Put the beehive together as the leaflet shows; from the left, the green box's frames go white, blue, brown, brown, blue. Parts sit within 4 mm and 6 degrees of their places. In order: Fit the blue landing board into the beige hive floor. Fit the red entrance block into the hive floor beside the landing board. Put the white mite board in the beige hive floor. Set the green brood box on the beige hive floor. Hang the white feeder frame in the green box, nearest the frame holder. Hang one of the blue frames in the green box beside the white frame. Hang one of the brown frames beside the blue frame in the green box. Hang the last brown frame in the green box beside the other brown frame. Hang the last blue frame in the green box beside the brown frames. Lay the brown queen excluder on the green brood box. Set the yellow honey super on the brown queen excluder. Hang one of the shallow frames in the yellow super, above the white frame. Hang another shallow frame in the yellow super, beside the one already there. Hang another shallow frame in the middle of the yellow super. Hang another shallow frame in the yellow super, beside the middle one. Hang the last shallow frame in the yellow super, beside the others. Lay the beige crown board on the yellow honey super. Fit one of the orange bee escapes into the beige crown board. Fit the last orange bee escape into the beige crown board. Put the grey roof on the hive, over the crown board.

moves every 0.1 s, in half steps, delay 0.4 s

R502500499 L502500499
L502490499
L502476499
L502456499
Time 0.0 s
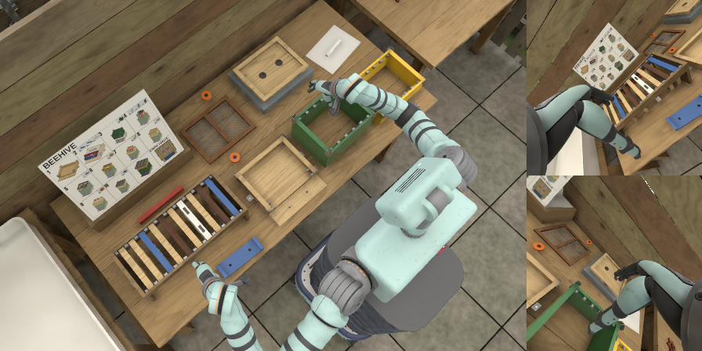C570 R543852444500600500431500573081t513490603i518589604m503590605e616856431 L456845297500600500569500427081t513510603i518411604m503411605e503843228

L502438499
L504428499
L504428499e479444505
L503440501
L503460501
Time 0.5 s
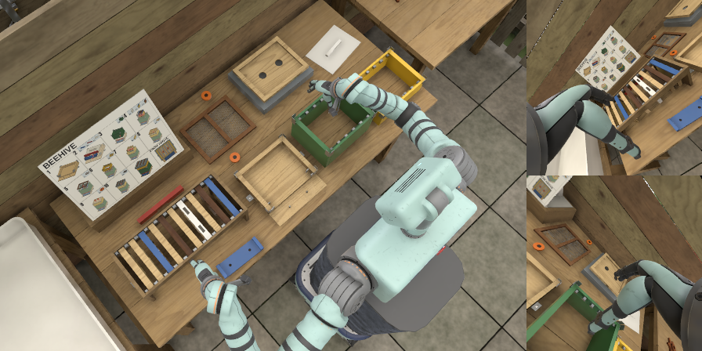C570 R543852444500600500431500573081t513490603i518589604m503590605e615856431 L456836297500600500569500427081t513510603i518411604m503411605e500834227

L502478499
L501488497
hold
hold
hold
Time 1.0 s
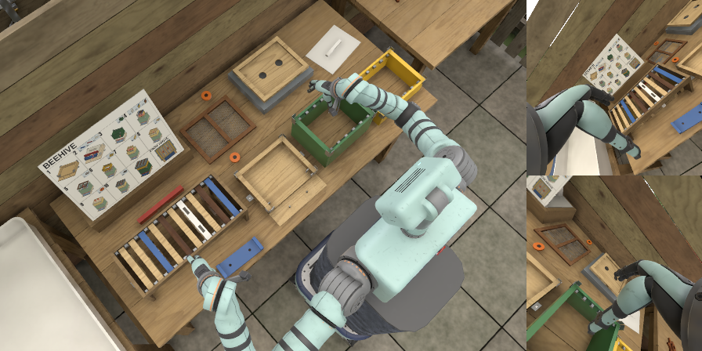C570 R543852444500600500431500573081t513490603i518589604m503590605e615856431 L457822297500600500569500427081t513510603i518411604m503411605e497823227

hold
hold
L504500499
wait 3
B496498504
B485493516
B472486530
B461479541
L517494494 B454476547
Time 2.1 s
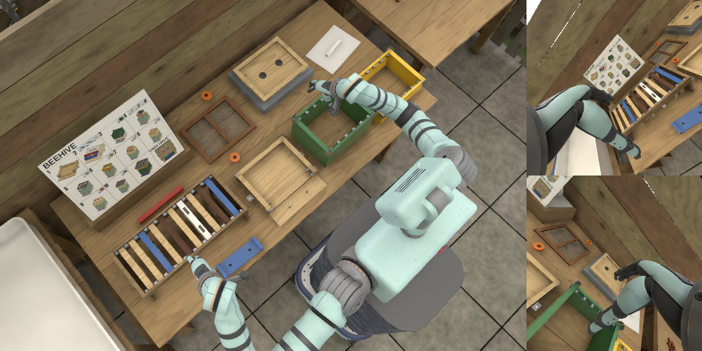C570 R543852444500600500431500573081t513490603i518589604m503590605e616856431 L457821296501600500569500427081t513510603i518411604m503411605e498823227

B452475549
B456477546
B464481539
B476487526
B489494512
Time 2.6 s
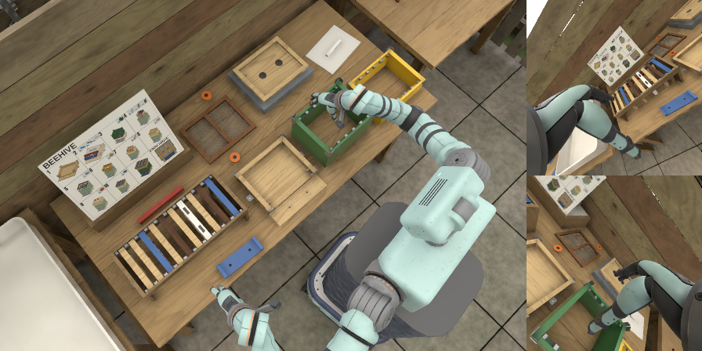C570 R547852429500600500422500562081t513490603i518589604m503590605e621856426 L483821270500600500578500438081t513510603i518411604m503411605e536823205

hold
hold
hold
hold
hold
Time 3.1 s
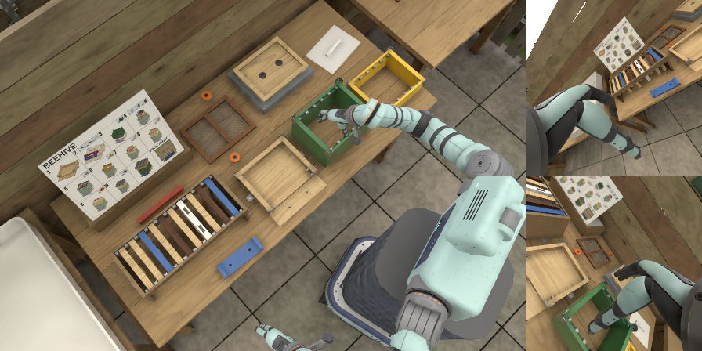C570 R552851418500600500416500554081t513490603i518589604m503590605e624856423 L504821254500600500584500446081t513510603i518411604m503411605e558823197

hold
hold
hold
hold
hold
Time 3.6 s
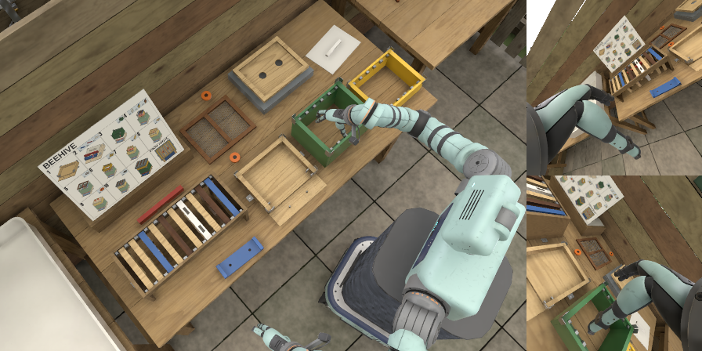C570 R551852419500600500416500554081t513490603i518589604m503590605e624856423 L503821254500600500584500446081t513510603i518411604m503411605e558823197

R502508499e510490518 L503508501e505498496
R500522500e520482540 L501522502e511502494
R501536502e521486548 L501534502e511514494
R501548502e520494546 L501544502500500500500e509526497
R501556502497500499500e518500540 L501554502499500498500e509536497
